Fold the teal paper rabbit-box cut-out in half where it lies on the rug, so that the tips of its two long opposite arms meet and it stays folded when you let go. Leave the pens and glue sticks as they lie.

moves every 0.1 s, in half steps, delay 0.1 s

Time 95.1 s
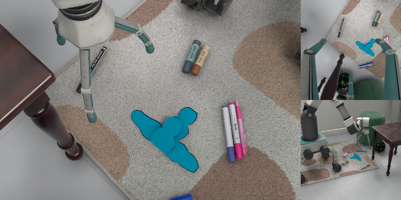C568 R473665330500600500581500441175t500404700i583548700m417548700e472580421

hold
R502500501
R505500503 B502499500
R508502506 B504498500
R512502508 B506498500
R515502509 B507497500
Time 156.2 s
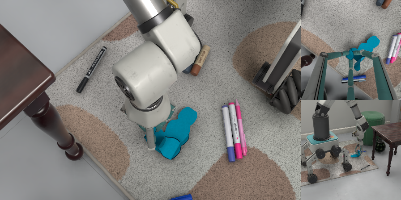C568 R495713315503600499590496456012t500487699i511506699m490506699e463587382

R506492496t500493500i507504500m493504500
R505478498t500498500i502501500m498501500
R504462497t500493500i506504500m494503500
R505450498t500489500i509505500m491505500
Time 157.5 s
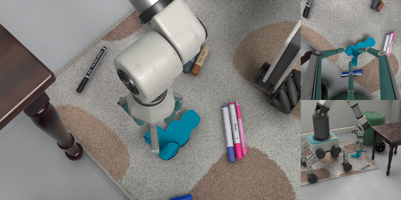C568 R497704314503600498591497458051t500468700i528516699m472516699e459585384

R508498484499454506500t500504499i495497499m505497499
R508498484498452508500t500511498i487493497m512493497
R508498484497452507500t500500501i501501501m499500501
R509498486497450507500e485484471
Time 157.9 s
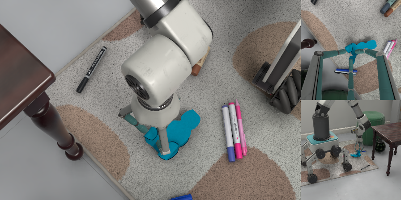C568 R498703311499600498598500482028t500478698i517510697m483510697e459584380

R508498484497450507500
R508498484498450508500t500498500
R509498485499452506500
R508498484499452506500
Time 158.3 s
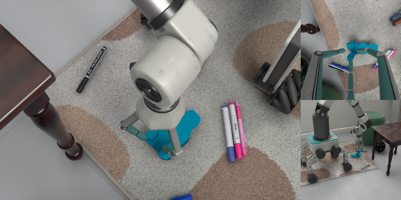C568 R499703309496600496600504509045t500471700i525515700m475514700e458582376

R509498486497452505500
R507498486497452507500
R509498486497452507500
R507498486497452507500
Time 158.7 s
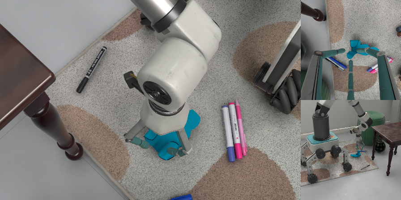C568 R500702307494600493594508535045t500471700i525515700m475514700e458581372

R507498486498452508500
R507498486499452506500
R507498486499450506500
R505498485497450505500e483476470
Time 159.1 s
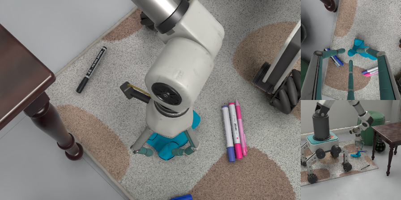C568 R501702304493599490581511558045t500471700i525515700m475514700e458579368

R506500487497454507500
R505508489497466505500
R505518494500480504500
R502526496501490503500
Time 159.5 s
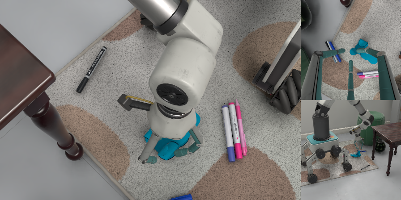C568 R502702302492599487565515575045t500471700i525515700m475514700e457577364

R501530498501494503500t500501500
R502532501
R502532501501496503500t500502500i498499500m501499500
R501530503t500504499i494496499m506497499
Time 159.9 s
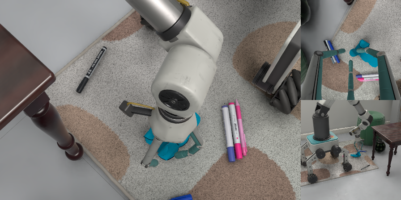C568 R502706302491599488562515577044t500472700i525515700m475514700e460578363

R501528503502496501500t500502500i498499500m503499500
R501526503502496501500t500504499i496497499m505497499
R500524504501496503500t500500501i501501500m499501500
R501518503501496503500
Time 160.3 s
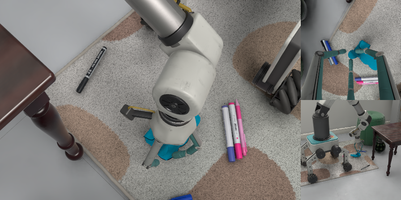C568 R502710302491599488560515579034t500476699i520512699m480511699e463579362

hold
hold
hold
hold
R496502505499500497500
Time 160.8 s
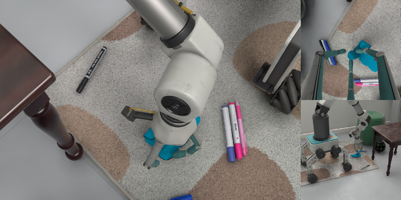C568 R502712302490599489559515579038t500475700i522513699m478513699e465580362

R491502509496500494500i500499500
R488502512494500493500
R487502514493498490500
R487502514492498489500
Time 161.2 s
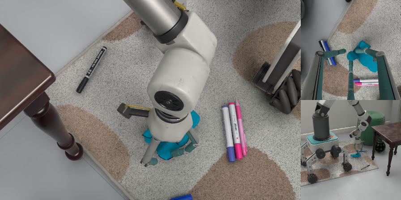C568 R501712304493599487559515579038t500475700i522512699m478513699e463580364

R485502513492498489500t500501499i499500500m501499500
R485502513492500489500t500506498i495498499m505497499
R485502513492500489500t500501500i499500501m501499501
R484504515489500486500t500503499i497498499m503498499
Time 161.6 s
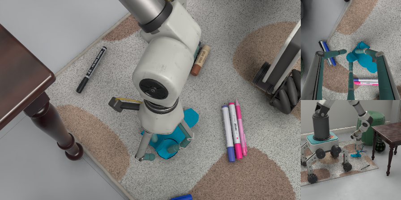C568 R499712305499598483560515579031t500478699i519511699m481511699e458579368

R481504517486500482500t500498501i502501501m498501501
R480504519483500479500
R478504518482500476500
R480504519482500476500t500499500
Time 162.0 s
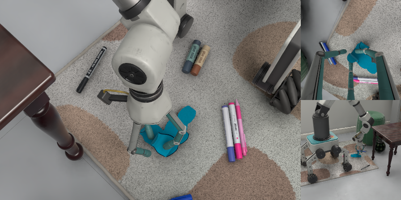C568 R496712308508597476561515578034t500477700i520512700m480512700e453579375

R479504517482500476500
R481506517483500479500
R482506516486500482500
R484508515489500486500
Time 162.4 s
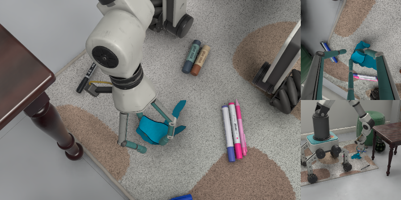C568 R494712310520592467563514577035t500476699i521512700m480512700e449579385

R483508517491500487500
R484508515490500489500
R484508515492500489500
R489508510493500492500
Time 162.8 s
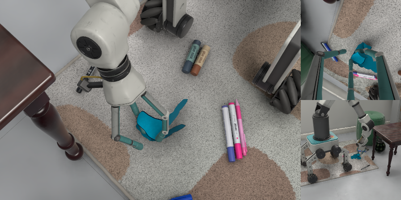C568 R493713311526589463564513576035t500476699i521512700m479512700e448580391

hold
R499504502
hold
hold
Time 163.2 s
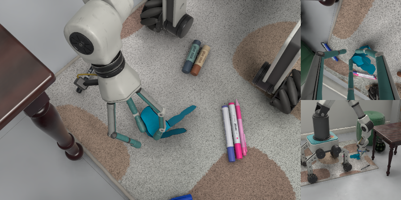C568 R491713312529587460564513576035t500476699i521512700m479512700e448581393

hold
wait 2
R501502503506502492500
R500500504511504485500
R501498507513510486500
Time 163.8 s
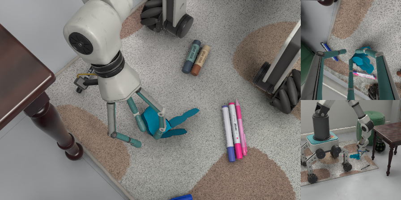C568 R491713313530587461564512576035t500476699i521512700m479512700e448580393

R502496510510514493500
R507494512507518499500
R506494511505520503500t500501500i498499500m502499500
R507494514505520504500i499500500m501500500
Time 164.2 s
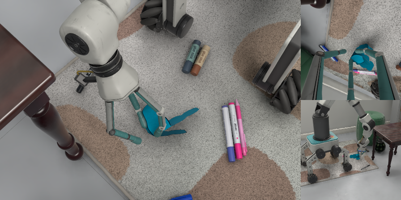C568 R492712315532588464570504571035t500476699i521512700m480512700e446578391

R505498518503518504500t500502500i499499500m501499500
R507500519501518503500
R507502519501518503500t500502500i499499500m501499500
R507502519501518503500t500504499i494497498m506497498
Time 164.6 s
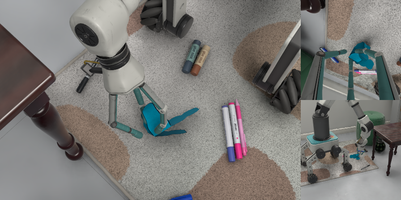C568 R493712317526589462577504563032t500478699i519511700m481511700e447580397

R505502518501518503500t500501500i499500500m501500500
R505504513503514504500
R505508509505508504500t500499500i501500500m500500501
R503510504506502505500i500499500m500499500
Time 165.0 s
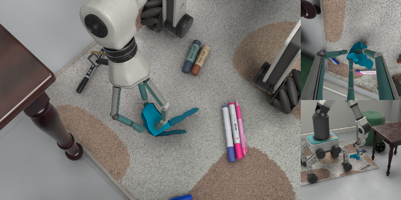C568 R493712320522590461583504556028t500480699i518510699m483510700e451583404

R502510501506500505500t500501500i499500500m500500499
Rm499500500
R502506501504500502500
hold
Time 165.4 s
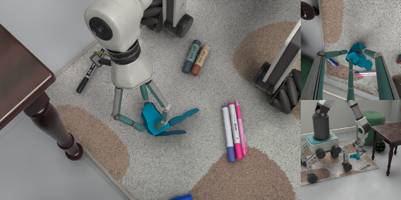C568 R493713320519591464583505556027t500480699i517510699m482510699e451583402

hold
Rm501500500
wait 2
R500498500
R500496500498500499500t500499500i501500500m499501500
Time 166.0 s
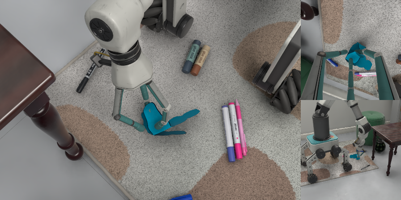C568 R493713320519591465583504556027t500481699i517510699m483510700e451583402

R499494502
R499492502496502498500t500499500
R499494506500504500500
R501494512503506504500
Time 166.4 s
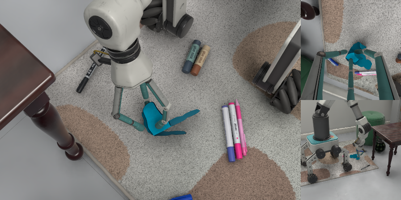C568 R493712320520591464583504556028t500479699i518510699m482510700e451583403

R502496514505506504500
R504498515506508505500i499500500m501499500
R502502510506506505500i500500501m501500500
R502506505508506506500i500500501
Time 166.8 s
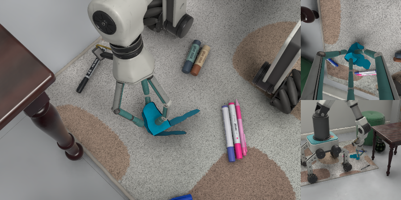C568 R493711323517592465585504553028t500479699i517510699m482510700e451583405

R502510501508504506500i501500500
R503512499509502504500i500500499
hold
hold
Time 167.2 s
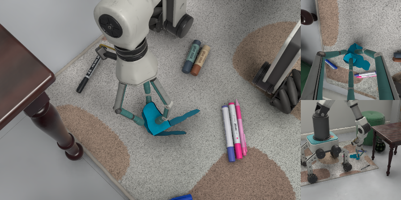C568 R494713323514594469586504551028t500479699i518510699m483510700e452583403

hold
hold
R500502500508502506500t500499500i501500500m499500500
R498502499515502511500t500497500i503501500m497501500
R498502499520502514500
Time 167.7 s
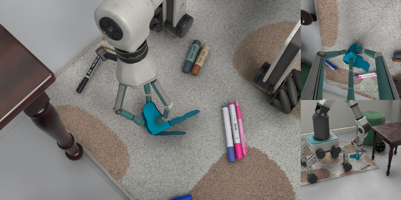C568 R493713323513595471586504551028t500479699i518510699m483510700e452583401

R496504500522502515500t500498500i502502500m497502500
R497504501523502513500t500498500i502502500
R497504501521502512500t500497500i503502500m497502500
R495504502t500497500
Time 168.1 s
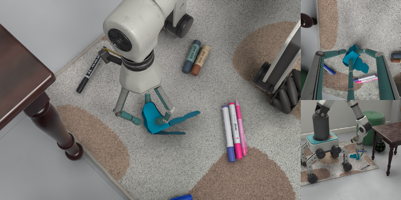C568 R493713324507598479586505551035t500476699i520512699m479512700e452583395

R494504504i502501500m498501500
R493506506502502501500t500497500i502501500m497501500
R493506506i503501500m497501500
R493508506498502499500t500497500i503502500m497502500
